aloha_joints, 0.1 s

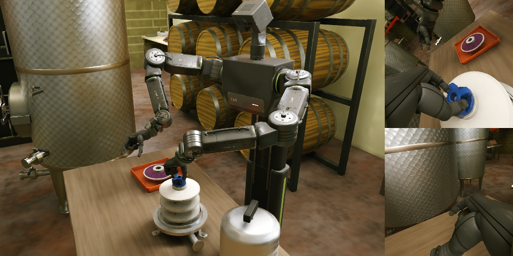R joints 109 37 -147 111 20 -64 -168, 598 -232 233, 65 34 -68, 46 -89 0, 45, tips 12 0 105, 12 78 106, 5 37 62, -8 34 55, -18 32 50. L joints 75 24 -85 68 107 -60 -55, 579 32 214, 1 0 -100, -1 100 0, 10, tips 28 -23 103, 14 -55 105, 6 -37 52, -9 -36 47, -18 -35 43. Torso joints 927. Camera 1203 744 802, -65 -66 -38, -71 71 -1
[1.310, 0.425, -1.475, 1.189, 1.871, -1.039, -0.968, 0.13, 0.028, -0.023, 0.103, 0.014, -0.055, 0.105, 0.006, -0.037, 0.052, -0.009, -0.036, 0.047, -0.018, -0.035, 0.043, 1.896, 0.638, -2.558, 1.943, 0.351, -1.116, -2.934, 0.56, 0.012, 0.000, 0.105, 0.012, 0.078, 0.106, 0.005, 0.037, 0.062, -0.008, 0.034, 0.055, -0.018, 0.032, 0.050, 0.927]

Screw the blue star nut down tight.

[1.358, 0.527, -1.588, 1.424, 1.662, -0.808, -0.439, 0.00, 0.011, -0.038, 0.099, 0.016, -0.034, 0.098, 0.006, -0.038, 0.052, -0.009, -0.036, 0.047, -0.018, -0.034, 0.043, 1.901, 0.640, -2.558, 1.950, 0.352, -1.120, -2.934, 0.56, 0.012, -0.001, 0.105, 0.012, 0.079, 0.106, 0.005, 0.037, 0.062, -0.008, 0.034, 0.055, -0.017, 0.032, 0.050, 0.927]
